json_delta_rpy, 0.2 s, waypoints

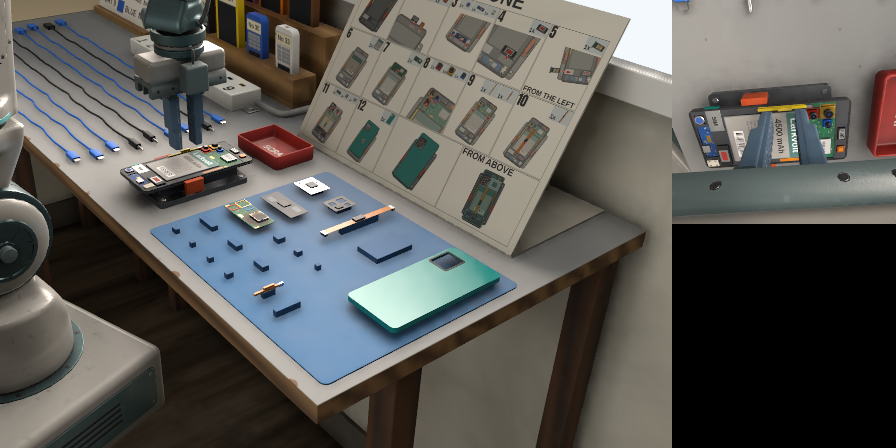R 407 43 52, 0 0 -100, 95 -30 0, 20. Camera -329 -668 509, 73 46 -50, 55 -84 3

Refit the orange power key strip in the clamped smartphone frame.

{"arm": {"position": {"x": -18.3, "y": -29.4, "z": 4.2}}}
